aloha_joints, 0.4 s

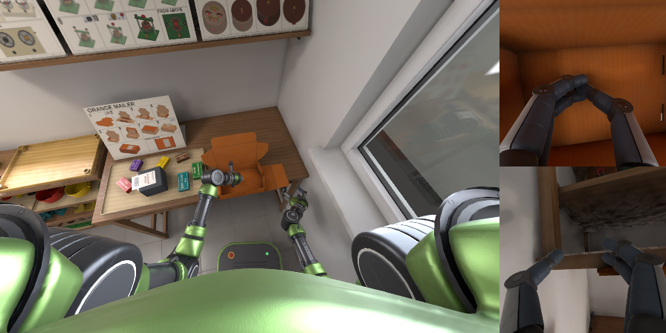R joints -11 -26 94 -79 -49 -10, 448 -253 792, 87 2 -50, -3 100 0, 56, tips 0 -37 145, 12 36 146, -12 36 147. L joints -14 -7 103 39 -68 89, 495 62 838, 39 -4 -92, 0 -100 5, 0, tips 0 0 142, 12 -2 144, -12 0 140. Torso joints 676. Base. Head -2 60. Camera 95 -1 1665, 50 -2 -87, -3 -100 0
[-0.236, -0.117, 1.792, 0.685, -1.187, 1.560, 0.00, 0.000, 0.000, 0.142, 0.012, -0.002, 0.144, -0.012, 0.000, 0.140, -0.188, -0.448, 1.641, -1.371, -0.859, -0.179, 0.44, 0.000, -0.037, 0.145, 0.012, 0.036, 0.146, -0.012, 0.036, 0.147, 0.676, 0.000, 0.000, 0.000, -0.034, 1.046]

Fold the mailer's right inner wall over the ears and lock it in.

[-0.243, -0.120, 1.763, 0.686, -1.166, 1.550, 0.00, 0.000, -0.020, 0.130, 0.012, 0.015, 0.135, -0.012, 0.012, 0.136, -0.163, -0.459, 1.771, -1.242, -0.835, -0.359, 0.44, 0.000, -0.037, 0.145, 0.012, 0.035, 0.146, -0.012, 0.035, 0.147, 0.675, 0.000, 0.000, 0.000, -0.037, 1.044]
